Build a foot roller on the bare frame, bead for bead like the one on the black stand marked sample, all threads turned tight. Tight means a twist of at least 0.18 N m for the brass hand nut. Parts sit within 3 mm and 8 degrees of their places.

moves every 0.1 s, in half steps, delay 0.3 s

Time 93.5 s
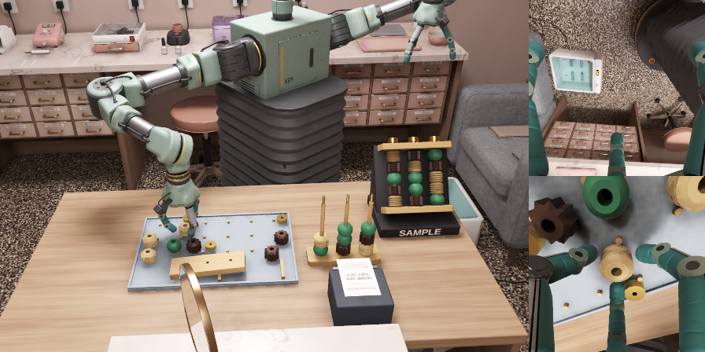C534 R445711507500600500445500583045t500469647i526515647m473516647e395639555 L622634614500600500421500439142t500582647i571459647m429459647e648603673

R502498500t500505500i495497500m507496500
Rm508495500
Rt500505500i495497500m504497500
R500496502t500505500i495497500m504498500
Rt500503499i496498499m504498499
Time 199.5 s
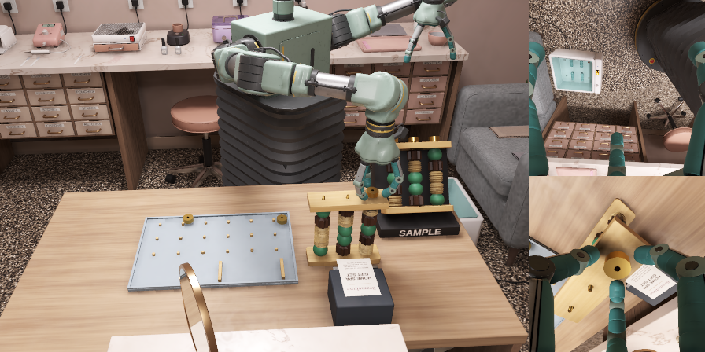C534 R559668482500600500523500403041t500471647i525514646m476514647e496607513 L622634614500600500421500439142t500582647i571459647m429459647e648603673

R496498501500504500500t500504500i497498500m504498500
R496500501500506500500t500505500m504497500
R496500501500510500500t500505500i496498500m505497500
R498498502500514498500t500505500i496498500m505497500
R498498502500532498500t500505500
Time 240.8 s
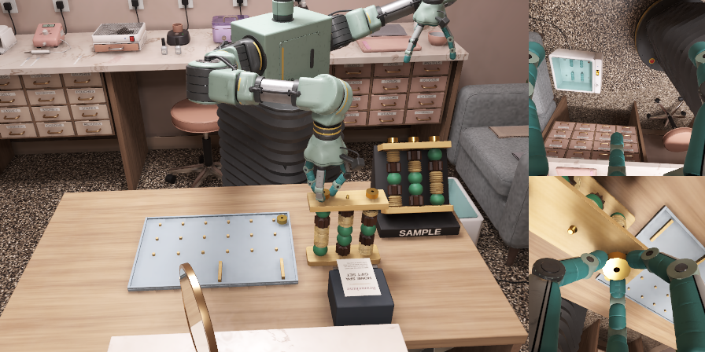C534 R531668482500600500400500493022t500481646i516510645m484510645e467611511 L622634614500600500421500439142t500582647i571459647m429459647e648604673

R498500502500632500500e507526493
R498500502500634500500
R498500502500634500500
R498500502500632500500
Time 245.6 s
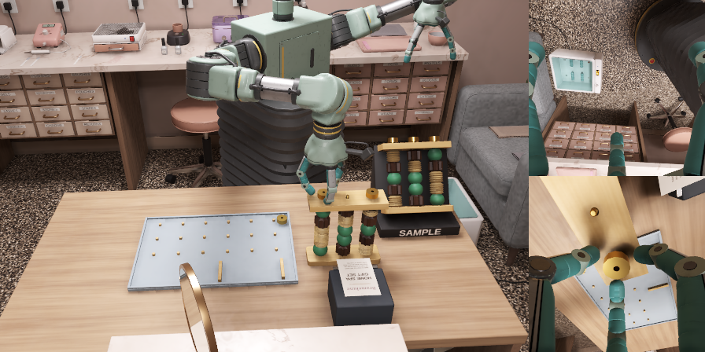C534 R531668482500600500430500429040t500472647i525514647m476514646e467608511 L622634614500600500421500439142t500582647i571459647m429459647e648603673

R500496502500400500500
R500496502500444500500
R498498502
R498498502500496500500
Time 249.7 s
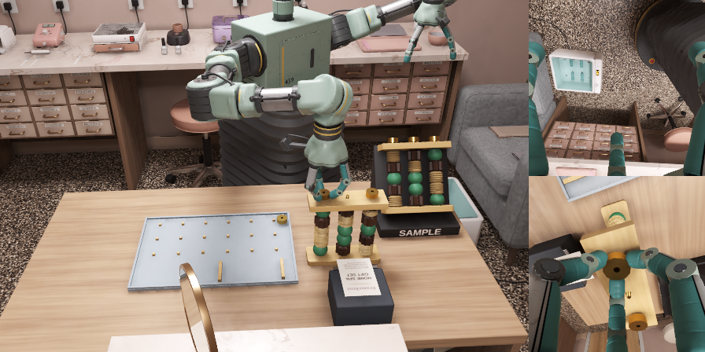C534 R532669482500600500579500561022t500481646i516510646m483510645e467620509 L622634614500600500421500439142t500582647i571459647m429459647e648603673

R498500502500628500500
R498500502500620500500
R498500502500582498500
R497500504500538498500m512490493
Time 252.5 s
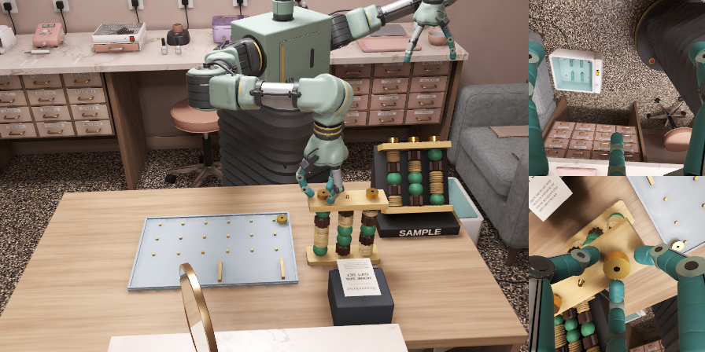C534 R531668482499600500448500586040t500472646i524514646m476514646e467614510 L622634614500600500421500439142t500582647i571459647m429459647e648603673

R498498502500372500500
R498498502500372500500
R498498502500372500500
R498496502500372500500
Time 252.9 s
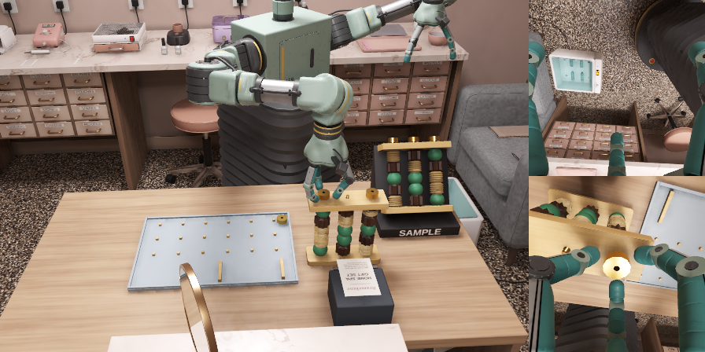C534 R531668482499600500402499518040t500472646i524514646m476514646e467611511 L622634614500600500421500439142t500582647i571459647m429459647e648603673

R498496502500370500500
R498498502500370500500
R500498502500372500500
R500498502500372500500
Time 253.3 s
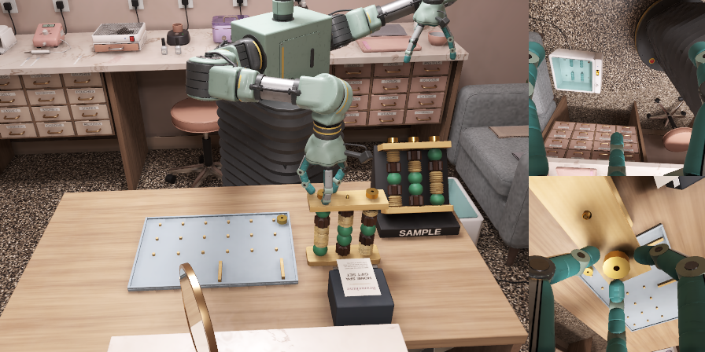C534 R531668482499600500421499439040t500472646i524514646m476514646e467608511 L622634614500600500421500439142t500582647i571459647m429459647e648603673

R498498502500372500500
R498496502500396500500
R498496502500442500500
hold
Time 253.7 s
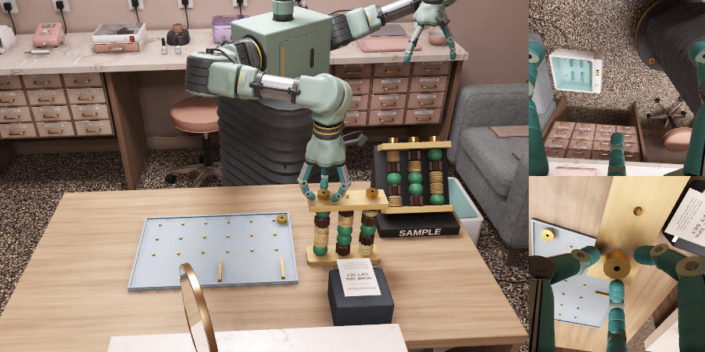C534 R531668482500600499494499400040t500472646i524514646m476514646e467606512 L622634614500600500421500439142t500582647i571459647m429459647e648603673

hold
hold
R500500502t500504500i497498500m504498500
R502500502500504500500
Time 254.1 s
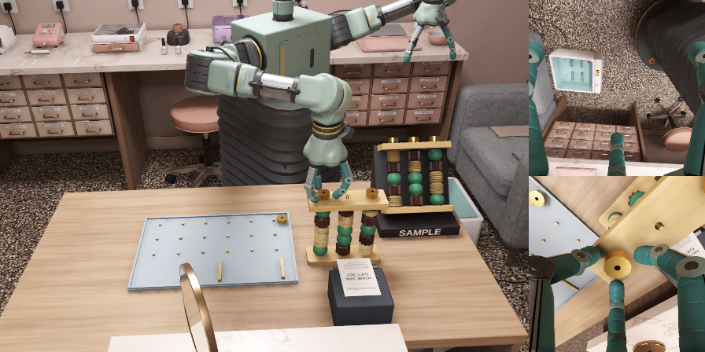C534 R531668482500600500530500405040t500472646i524514646m476514646e467605512 L622634614500600500421500439142t500582647i571459647m429459647e648603673

R502500502500508500500t500504500i497498500m504498500
R500498502500516500500t500504500i496498500m504498500
R498496502500534500500t500504500m504498500
R498496502500554500500t500504500i496498500
R498498502500584500500t500502499i497498499m504498498
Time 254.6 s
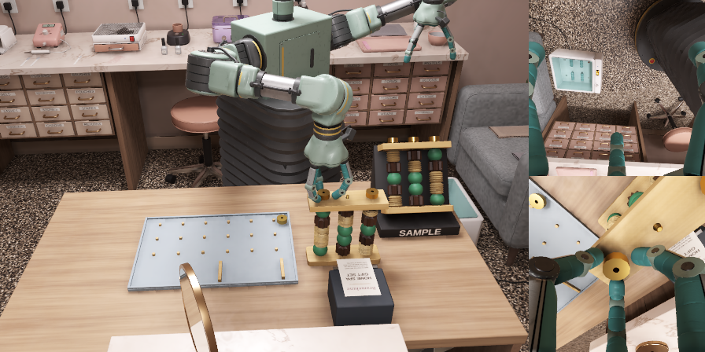C534 R532669482500600500526500404032t500476646i521512646m480512646e467606512 L622634614500600500421500439142t500582647i571459647m429459647e648603673

R498498502500608500500t500508496i490494495m511493494
R498498502500622500500t500507497m510492495
R499498504500628500500t500508497
R499500504498628500500t500510496i490494495m511490494
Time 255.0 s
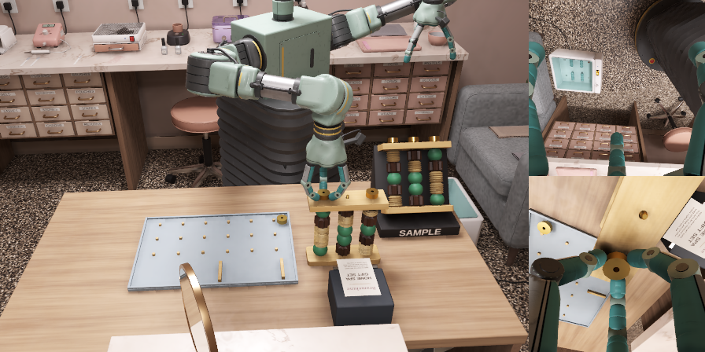C534 R531668482500600500485500401025t500479646i517510646m483512646e467606512 L622634614500600500421500439142t500582647i571459647m429459647e648603673

R499500504498628500500t500511495i487493494m513489492e503522494
R500500502500628500500t500513494i486492492m515488491
R500500502500628500500t500514494i484490491m517487490
R500500502500628500500t500515493i482489490m518486489
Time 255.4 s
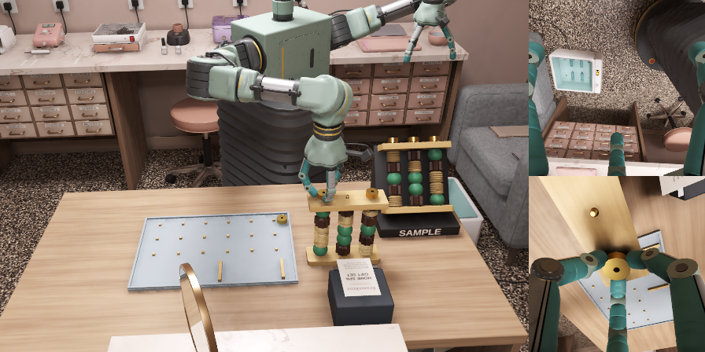C534 R531669482499600500417499444023t500481646i516510645m484511646e467608511 L622634614500600500421500439142t500582647i571459647m429459647e648603673

R500498502500628500500i483489490m518485488
R500498502500628500500m517485489
R500500502500628500500t500514493
R500498502500628500500i484490490
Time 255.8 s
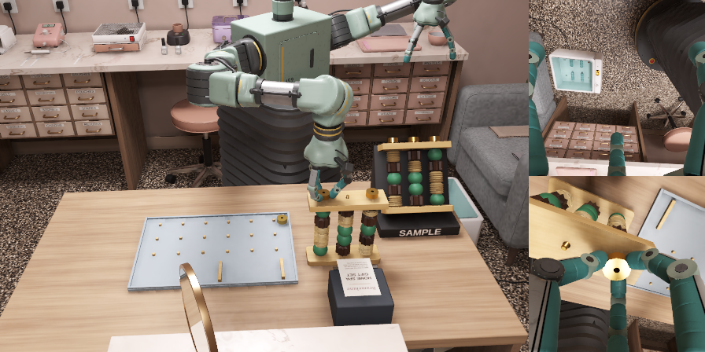C534 R531669482499600500403499525022t500481645i516510645m484511645e467612510 L622634614500600500421500439142t500582647i571459647m429459647e648603673

R500500502500628500500
R500500502500628500500
R500498502500628502500
R500498502500628502500
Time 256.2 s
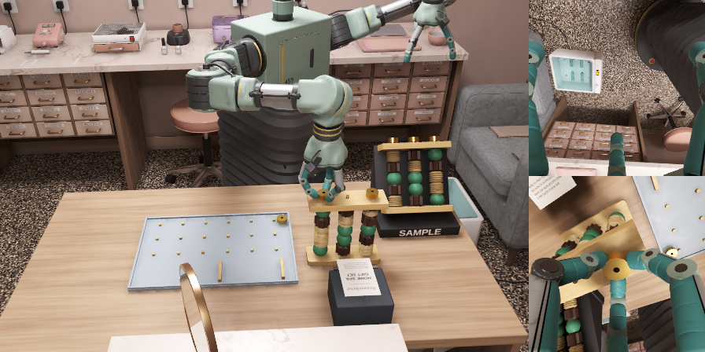C534 R531669482500600501454499589022t500481645i516510645m484511645e467615510 L622634614500600500421500439142t500582647i571459647m429459647e648603673

R500500502500628500500
R498500502498628500500
R498498502500628500500
R498498502500628500500
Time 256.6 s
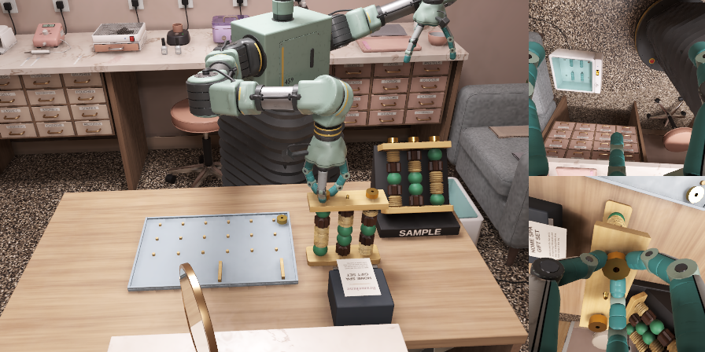C534 R532669482499600501536500593021t500481646i516509645m484510645e467618509 L622634614500600500421500439142t500582647i571459647m429459647e648603673

R498498502500628500500
R498500502500628500500
R498498502500628500500t500516492i484489491m516485489
R498498502500628500500
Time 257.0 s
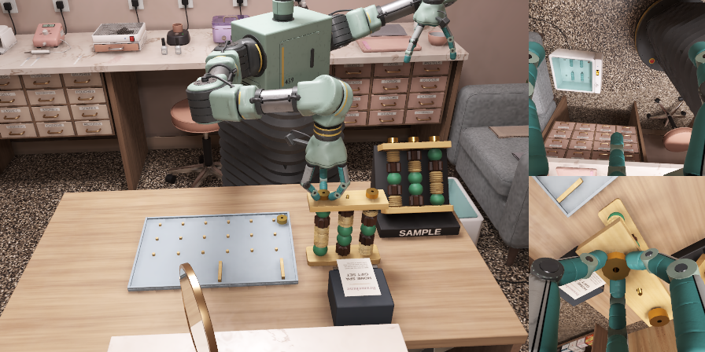C534 R532669482500600500593500536021t500480646i515509644m484510645e467621509 L622634614500600500421500439142t500582647i571459647m429459647e648603673

R498498502500622500500
R498500502500582500500
R498500502500538500500
hold
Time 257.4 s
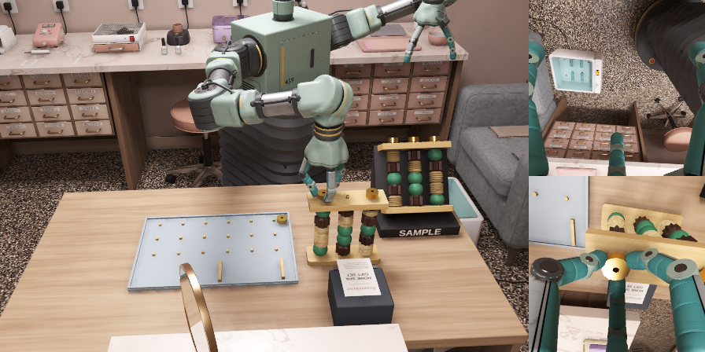C534 R532669482500600500589500454021t500481646i515509645m484510645e468625508 L622634614500600500421500439142t500582647i571459647m429459647e648603673

hold
Ri485490491
R498498502500494500500t500508496i492495496m508492495
R498496502500488498500t500499500i499500500m501500500
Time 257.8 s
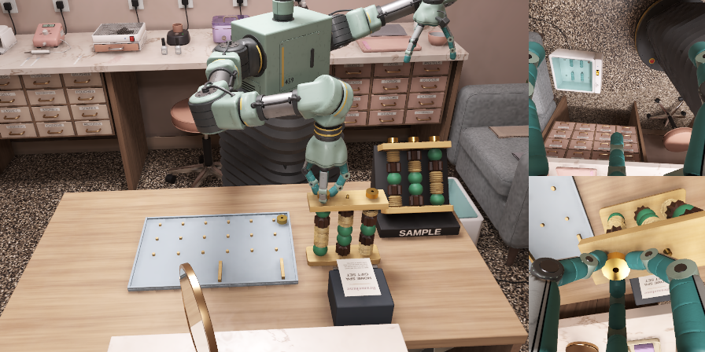C534 R532669482499600500574500433021t500481646i515509645m484510645e468627508 L622634614500600500421500439142t500582647i571459647m429459647e648603673

R497496504500474498500t500498500i501500500m499501500
R496494501500456500500t500498500i503501500m498501500
R498494502500430500500t500497500i503501500m497502500
R498494502500402500500t500495500i505502500m495503500
R500496502500382500500t500495501i506502501
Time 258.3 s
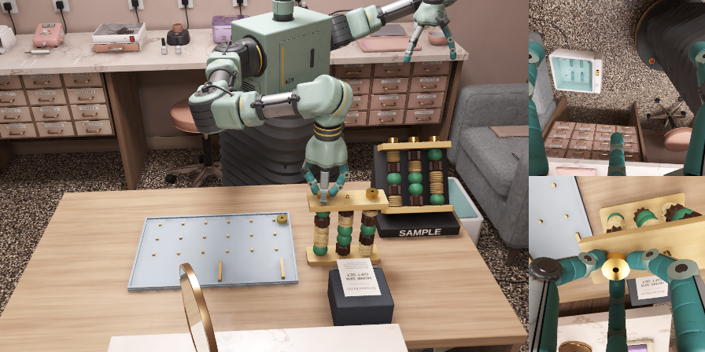C534 R532669482500600500579500438025t500479646i516511645m482511646e468626508 L622634614500600500421500439142t500582647i571459647m429459647e648603673

R498496502500374500500m496502501
R500496502500372500500
R498498502500372498500t500499500
R500498502500372500500t500499500m499500500
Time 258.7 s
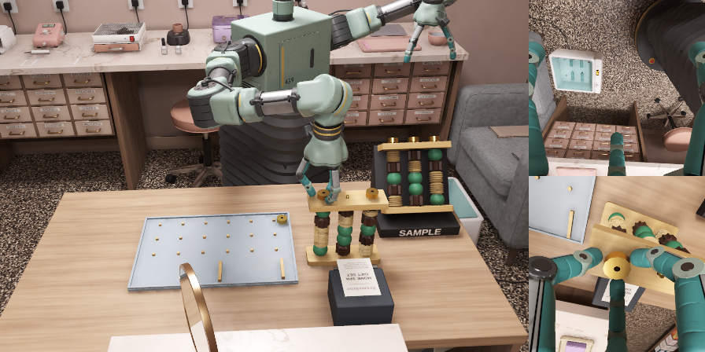C534 R531668482500600500600500492035t500474646i521513646m478513646e468623508 L622634614500600500421500439142t500582647i571459647m429459647e648603673

R498496502500372500500
R500496502500372500500
R498498502500372500500
R500498502500372500500
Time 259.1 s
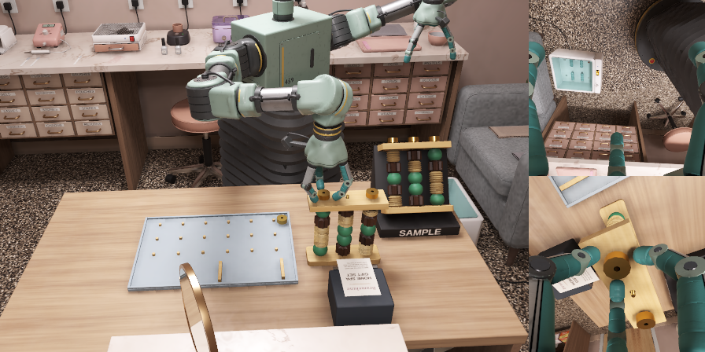C534 R531668482500600501572500569040t500472647i524514646m476514647e467619509 L622634614500600500421500439142t500582647i571459647m429459647e648603673

R498496502500372500500
R498496502500372500500
R498498502500372500500
R499498504500372500500
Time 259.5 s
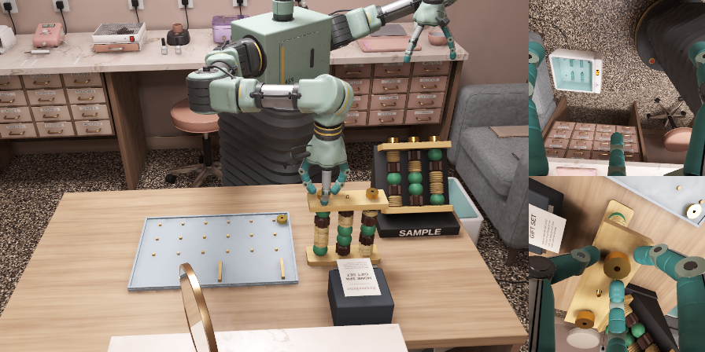C534 R532668482499600500496500600040t500472647i524514646m476514647e467615510 L622634614500600500421500439142t500582647i571459647m429459647e648603673

R500498502500372500500
R498498502502372500500
R498496502502372500500
R498496502500372498500
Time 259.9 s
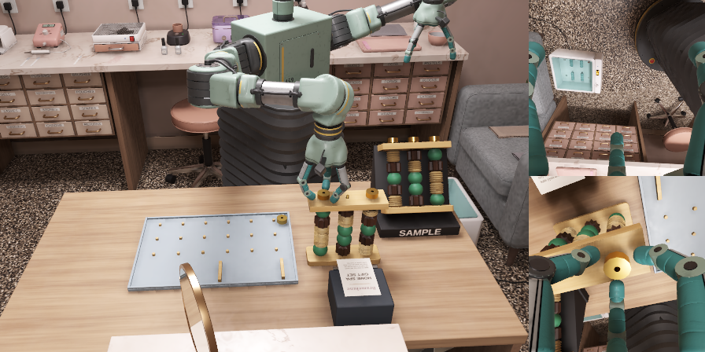C534 R532668482499600500423499564040t500472647i524514646m476514647e467612510 L622634614500600500421500439142t500582647i571459647m429459647e648603673

R498498502500372498500
R498498502500372500500
R498498502500372500500
R500496502500372500500
